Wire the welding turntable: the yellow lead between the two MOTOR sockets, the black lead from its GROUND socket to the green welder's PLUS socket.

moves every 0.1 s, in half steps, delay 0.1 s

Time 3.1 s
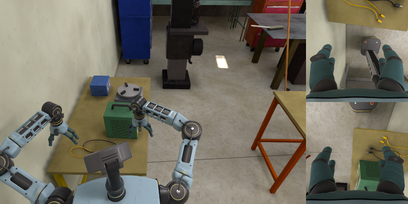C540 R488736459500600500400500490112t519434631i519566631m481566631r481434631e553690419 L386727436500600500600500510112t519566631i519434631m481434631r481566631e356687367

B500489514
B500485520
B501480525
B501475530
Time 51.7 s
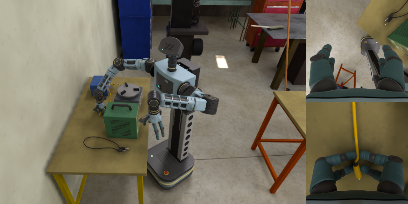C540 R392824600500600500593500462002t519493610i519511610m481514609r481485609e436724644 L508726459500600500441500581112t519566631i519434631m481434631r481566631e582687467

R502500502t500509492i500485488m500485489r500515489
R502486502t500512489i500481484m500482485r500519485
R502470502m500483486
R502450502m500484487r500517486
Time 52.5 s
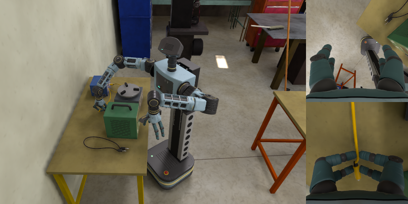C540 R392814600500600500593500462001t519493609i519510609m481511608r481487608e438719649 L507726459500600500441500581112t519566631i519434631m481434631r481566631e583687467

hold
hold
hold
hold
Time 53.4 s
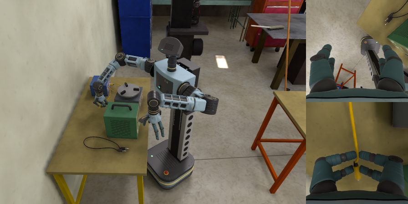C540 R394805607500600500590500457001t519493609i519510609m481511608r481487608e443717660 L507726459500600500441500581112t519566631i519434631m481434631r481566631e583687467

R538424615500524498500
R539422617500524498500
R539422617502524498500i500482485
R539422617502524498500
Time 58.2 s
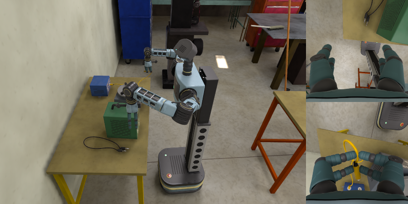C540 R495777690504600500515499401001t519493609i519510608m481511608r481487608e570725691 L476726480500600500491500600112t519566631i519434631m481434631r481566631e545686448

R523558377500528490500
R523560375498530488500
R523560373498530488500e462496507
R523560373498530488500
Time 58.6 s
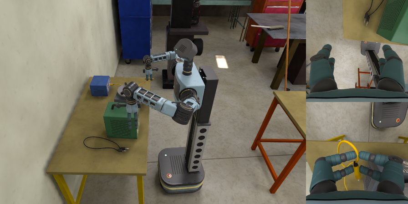C540 R499787670510599499499499400001t519493609i519510608m481511608r481487608e566723692 L477726479500600500491500600112t519566631i519434631m481434631r481566631e545686448

R523560373498530490500
R525560375498530490500
R523564381498528490500
R510574402498524492500
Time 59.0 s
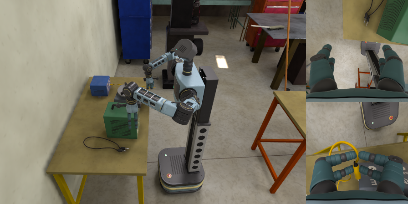C540 R502797649516599497482500402001t519493609i519510608m481511608r481487608e554721693 L477726479500600500491500600112t519566631i519434631m481434631r481566631e545686448

R493582426498518494500
R480580459e405496482
R477568481e431506483
R484544495498502500500e462510489
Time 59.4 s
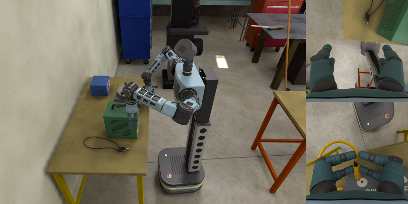C540 R500810640519598496474501403001t519493609i519510608m481511608r481487608e537720691 L476727479500600500491500600112t519566631i519434631m481434631r481566631e545686448

Re484508495
R498506500
hold
R500500500
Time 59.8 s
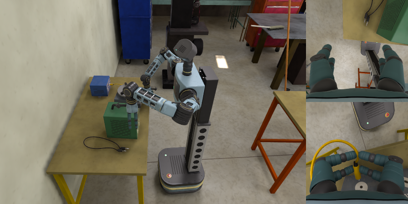C540 R499813640519598495474500403001t519493609i519510608m481511608r481487608e535721690 L477726479500600500491500600112t519566631i519434631m481434631r481566631e545687448

hold
hold
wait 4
R500500502
hold
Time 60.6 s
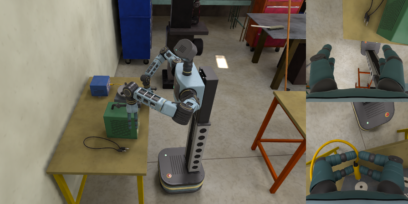C540 R499813640519598495474500403001t519493609i519510608m481511608r481487608e535721690 L477726479500600500491500600112t519566631i519434631m481434631r481566631e545687448

hold
hold
R492498498
R480498497
R476498497
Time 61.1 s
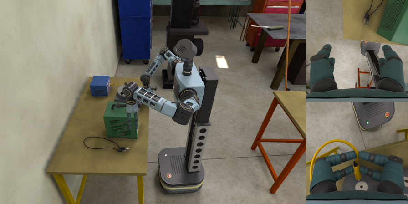C540 R498813640519598495474500403001t519493609i519510608m481511608r481487608e534721690 L477726479500600500491500600112t519566631i519434631m481434631r481566631e545687448

R478500499
R480500501
R482500501500500502500
R486500503500500504500
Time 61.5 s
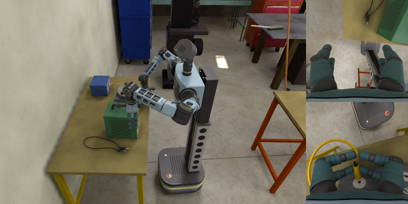C540 R494813640519598495474500403001t519493609i519510608m481511608r481487608e531721688 L476726479500600500491500600112t519566631i519434631m481434631r481566631e545687448

R490500502500500508500
R488500502502500512500
R490502502503502516500
R490502502503502518500
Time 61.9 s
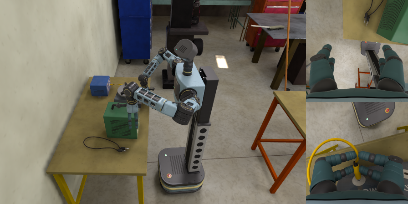C540 R493814640515599496474500403001t519493609i519510608m481511608r481487608e532721689 L477726479500600500491500600112t519566631i519434631m481434631r481566631e545686448

R490500502501500518500
R490500502501500518500
R490500502501500518500
R490500502503500518500
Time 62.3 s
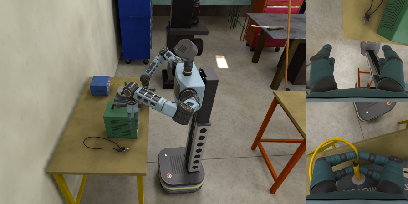C540 R492814640505600497474498403001t519493609i519510608m481511608r481487608e535721690 L477726479500600500491500600112t519566631i519434631m481434631r481566631e545686448

R488500502503500516500
R484498503
R480498503500500504500
R478496503498500496500
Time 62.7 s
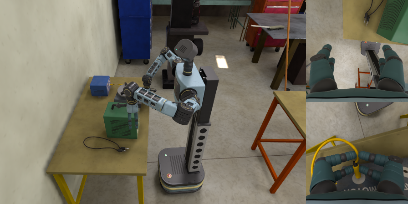C540 R491815640498600498474497403001t519493609i519510608m481511608r481487609e536721690 L477726479500600500491500600112t519566631i519434631m481434631r481566631e545686448

R476496503498500492500
R476496503498500488500
R478496503497500486500
hold
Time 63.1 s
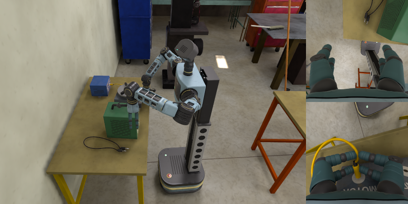C540 R491814640502600497474498403001t519493609i519510608m481511608r481487609e534721689 L478726479499600500491500600112t519566631i519434631m481434631r481566631e545686448

hold
hold
R480498505500500498500
hold
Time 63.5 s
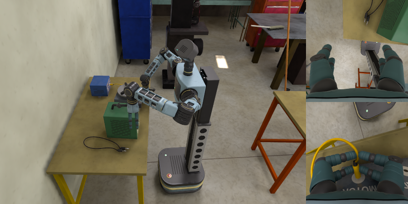C540 R491814640506600496474498404001t519493609i519510608m481511608r481487609e533721689 L478726479499600500491500600112t519566631i519434631m481434631r481566631e545686448

hold
hold
R476500503500500506500
R474500503500500510500
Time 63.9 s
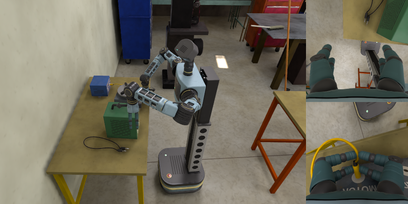C540 R491814640506600497474498404001t519493609i519510608m481511608r481487609e533721689 L478726479499600500491500600112t519566631i519434631m481434631r481566631e545686448

R472500505
R472500505
R472500505500500496500
R472498505498500492500
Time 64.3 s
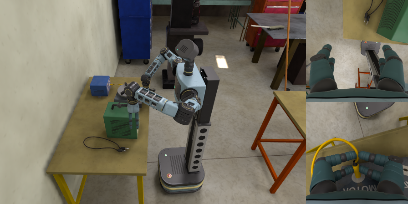C540 R491814640502600497474498404001t519493609i519510608m481511608r481487609e534721689 L478726479499600500491500600112t519566631i519434631m481434631r481566631e545686448

R472498505498500492500
hold
hold
hold
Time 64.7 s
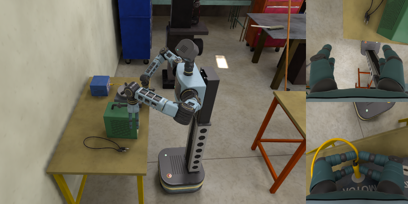C540 R491814640506600496473498404001t519493609i519510608m481511608r481487609e533721689 L478726479499600500491500600112t519566631i519434631m481434631r481566631e545686448

R470500505500498504500
R466500505500498508500
R464500505500500508500
hold
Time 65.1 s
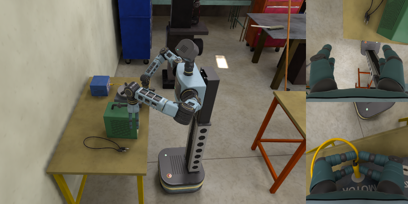C540 R490814640503600497474498404001t519493609i519510608m481510608r481487609e533721689 L478726479499600500491500600112t519566631i519434631m481434631r481566631e545686448

R464500507500500498500
R466500507500498492500
R466500507498498490500
hold
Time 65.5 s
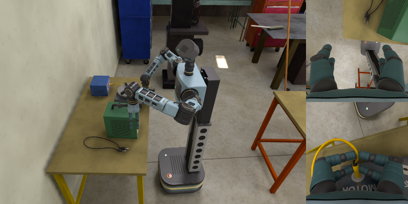C540 R490814640505600497474498404001t519493609i519510608m481510608r481487609e532721689 L478726479499600500491500600112t519566631i519434631m481434631r481566631e545686449

hold
hold
hold
R486502505500500502500t500511490
R504502502500500504500t500506493i500488491m500490491r500513490
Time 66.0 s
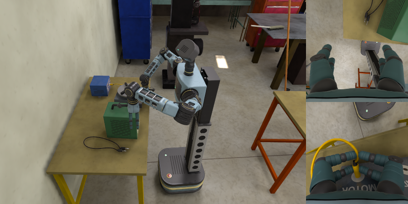C540 R490814640506600496474498404001t519493609i519510608m481510608r481487609e533721689 L478726479499600500491500600112t519566631i519434631m481434631r481566631e545686449

R506502502t500496498i500500498m500501498r500502497
R504502502500498502500t500488500i500509501m500509501r500494500
R502500502502490508500t500488501i500512502m500510501r500493500
R502498504507482518500t500490502i500512503m500509501r500493501
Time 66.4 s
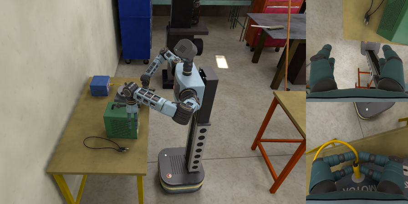C540 R490814640503600497474498403011t519486608i519513607m481515608r481484608e535721690 L476727479500600500491500600112t519566631i519434631m481434631r481566631e545686448

R504496504509478524500t500496501i500506502m500504501r500496501
R504496504509476526500t500499500i500502500m500501500r500499500
Ri500499500
R500498500502490510500
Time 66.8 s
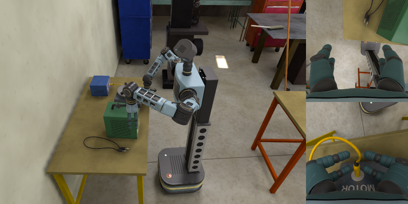C540 R491814641491600501486500401025t519479609i519521609m481521609r481479609e539721691 L477726479500600500491500600112t519566631i519434631m481434631r481566631e545687448

hold
hold
hold
hold
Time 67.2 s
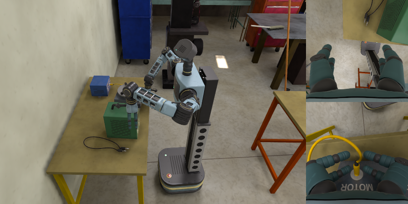C540 R490814641488599501489500401024t519480609i519520609m481521609r481480609e540721691 L476726479500600500491500600112t519566631i519434631m481434631r481566631e545686448

Rt500505500i500495500m500495500r500505500
hold
Rt500505500i500495500m500495500
Rt500505500i500495500m500495500r500505500
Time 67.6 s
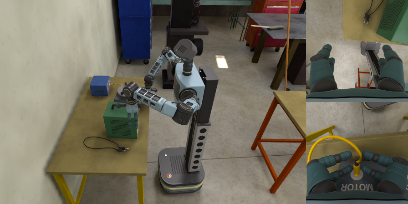C540 R490814641488599501489500401015t519484609i519516609m481516609r481484609e540721691 L477726479500600500491500600112t519566631i519434631m481434631r481566631e545687448

Rt500505500i500495500m500495500r500505500
Rt500505500i500495500m500495500r500505500
Rt500505500i500495500m500495500r500499500
Rt500505500i500495500m500501500
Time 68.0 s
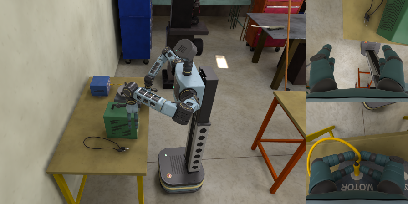C540 R490814641488599501489500401005t519490609i519511609m481512610r481486610e540721691 L477726479500600500491500600112t519566631i519434631m481434631r481566631e545686448

Rt500505500i500495499m500501499
Rt500505500i500495499
R502500502t500505500i500495500
Rt500505500i500495500
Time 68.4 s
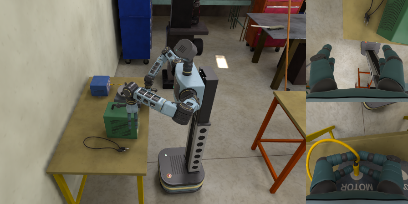C540 R490814641488599501489500401000t519495610i519508610m481513609r481485609e540721691 L476726479500600500491500600112t519566631i519434631m481434631r481566631e545687448

Ri500494499
Rt500504499i500493498
Rt500503497i500495496m500498499r500502499
Rt500507494i500490491m500492496r500508495
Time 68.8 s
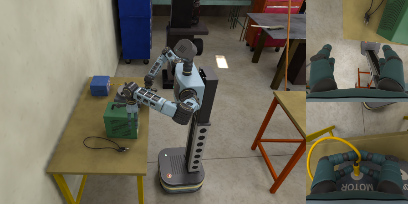C540 R490814641488599501489500401000t519496611i519507612m481513609r481485609e540721691 L476726479500600500491500600112t519566631i519434631m481434631r481566631e545687448

Rt500511490i500484485m500486491r500514490
Rt500513487i500480480m500483486r500517486
hold
Rt500512489m500485487
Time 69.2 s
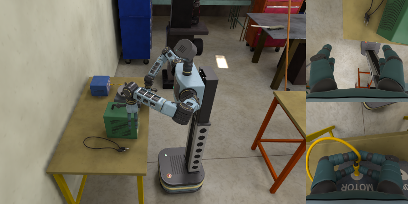C540 R490814641488599501489500401000t519498609i519507611m481510607r481488607e540721691 L476726479500600500491500600112t519566631i519434631m481434631r481566631e545687448

R500498500
R494498500
R490498502
R484498503
R482500503
R482500503
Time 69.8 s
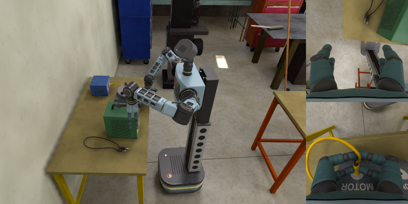C540 R490814641488599501489500401000t519497609i519507611m481510607r481488607e539721691 L477726479500600500491500600112t519566631i519434631m481434631r481566631e545686448

Rr500515488
hold
hold
R494500502
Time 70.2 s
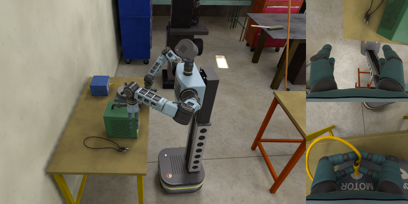C540 R490814641488599501489500401000t519497609i519507611m481510607r481488607e539721691 L477726479499600500491500600112t519566631i519434631m481434631r481566631e545686448

R502500502500500500500
R506500500
R506500500
R506500500
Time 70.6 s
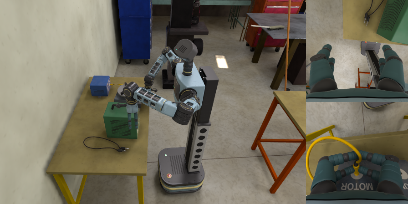C540 R490814641488599501489500401000t519497609i519507611m481510607r481488607e540721691 L476726479500600500491500600112t519566631i519434631m481434631r481566631e545686448

hold
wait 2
R502500500i500481482m500486488
Rt500504495i500489488m500492493r500509493
Rt500490499i500505496m500505499r500497499
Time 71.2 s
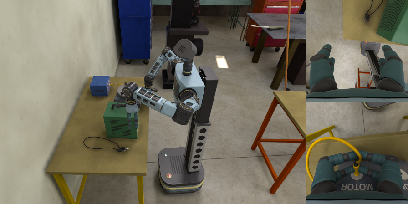C540 R490814641488599501489500401000t519497609i519507611m481510607r481488607e540721691 L476726479500600500491500600112t519566631i519434631m481434631r481566631e545687448

R502496500t500482501i500516499m500514502r500488502
R508480500t500480501i500518500m500516502r500487502
R514458499i500518501r500488502
R520442505500496500500t500493500i500509500m500506501r500494501
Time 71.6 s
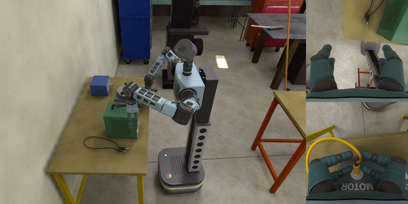C540 R491812641488599501489500401025t519479609i519520609m481522609r481478609e542720692 L476726479500600500491500600112t519566631i519434631m481434631r481566631e545687448

R521436513500490500500i500503501r500498501
R523440531500478498500
R522446547502466498500e584496501
R520452559502458498500
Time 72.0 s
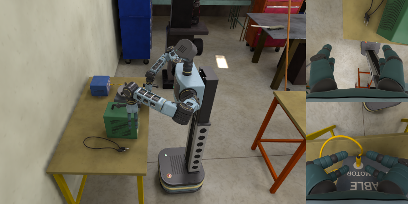C540 R494802644488599500497500400034t519475609i519525610m481525609r481474610e554718693 L477726479500600500491500600112t519566631i519434631m481434631r481566631e545686448

R520456563502454498500
R520456563500452496500
R523456565502452496500
R523456565502452496500
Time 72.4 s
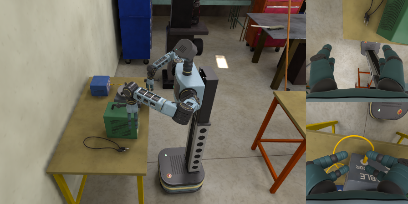C540 R497794655490599498523500403034t519475609i519525610m481525609r481474610e568718692 L477726479500600500491500600112t519566631i519434631m481434631r481566631e545686448

R523456565502454498500
R523456565502454498500e551500484
R520458563502454498500e546500486
R518464553502460496500e528506489
